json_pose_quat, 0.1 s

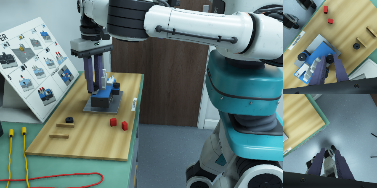R 301 -302 209, 0 0 -100, -66 -75 0, 31. L 515 30 103, 1 1 -100, 60 80 1, 22. Base. Camera 278 780 469, 9 -89 -45, -99 -11 3
{"right": {"position": [0.301, -0.302, 0.209], "rotation": [0.000, -0.936, 0.353, -0.001], "gripper": 0.031}, "left": {"position": [0.515, 0.030, 0.103], "rotation": [0.003, 0.315, 0.949, 0.004], "gripper": 0.022}, "base": [0.000, 0.000, 0.000]}

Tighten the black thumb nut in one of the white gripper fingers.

{"right": {"position": [0.301, -0.301, 0.209]}, "left": {"rotation": [0.003, 0.334, 0.943, 0.003], "gripper": 0.037}}
